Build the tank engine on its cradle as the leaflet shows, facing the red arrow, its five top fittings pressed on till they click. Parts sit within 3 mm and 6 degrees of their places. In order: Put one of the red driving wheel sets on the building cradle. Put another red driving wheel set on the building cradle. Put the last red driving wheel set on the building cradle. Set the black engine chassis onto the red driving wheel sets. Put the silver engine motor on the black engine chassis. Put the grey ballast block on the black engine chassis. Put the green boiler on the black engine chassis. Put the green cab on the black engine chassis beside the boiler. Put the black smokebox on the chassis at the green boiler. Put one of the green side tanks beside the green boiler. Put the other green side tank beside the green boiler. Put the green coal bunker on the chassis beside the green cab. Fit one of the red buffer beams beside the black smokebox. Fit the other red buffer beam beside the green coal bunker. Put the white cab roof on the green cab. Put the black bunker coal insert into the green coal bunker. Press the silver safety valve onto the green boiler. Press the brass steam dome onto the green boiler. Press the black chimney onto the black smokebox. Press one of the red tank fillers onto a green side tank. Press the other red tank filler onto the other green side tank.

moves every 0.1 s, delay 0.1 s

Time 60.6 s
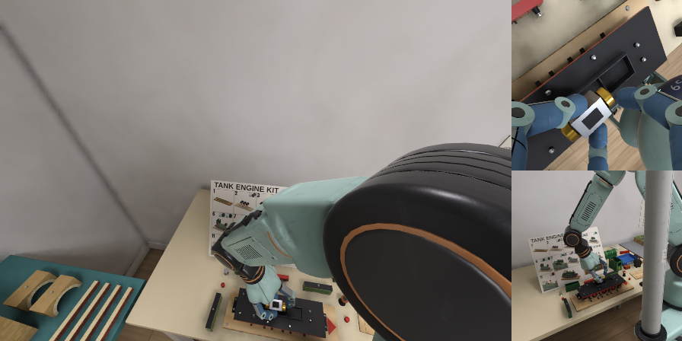C539 R509651289542589484528471408030t500482645i525514647m481512650e523526263

R502503500495502500500
R502504501495502499500
R502504500495502499500
R502504500
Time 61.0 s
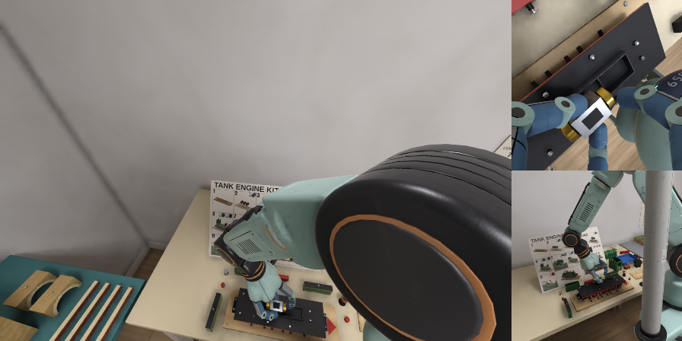C539 R510652289542588477525464410030t500482645i525514647m481512650e522528266

R501505500
R500505500
R500504500
R500504500
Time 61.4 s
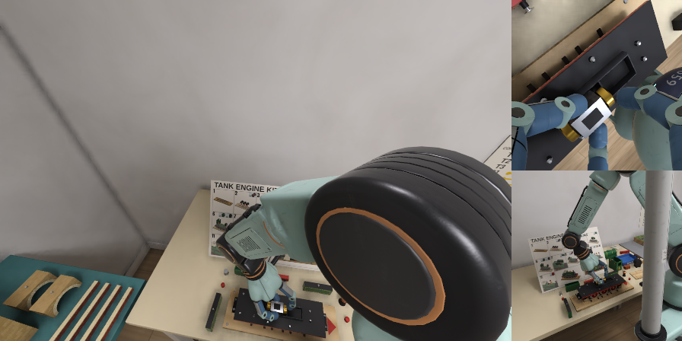C539 R510654289542587475524463410030t500482645i525514647m481512650e521529268

R500504500
R500503500
R500502500
hold
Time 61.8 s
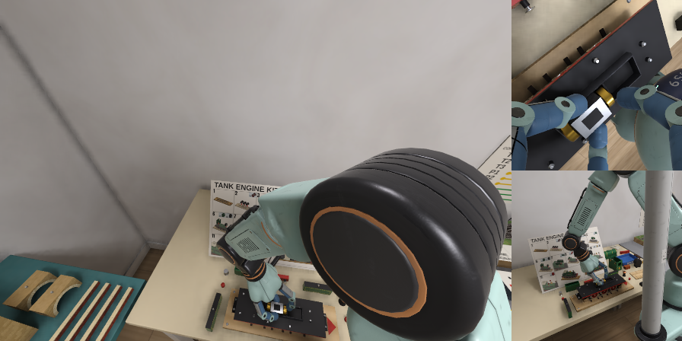C539 R510656289542587475524463410030t500482645i525514647m481512650e520530268

hold
Rt500492500m496503500
Rt500494499m494503500
Rt500495498
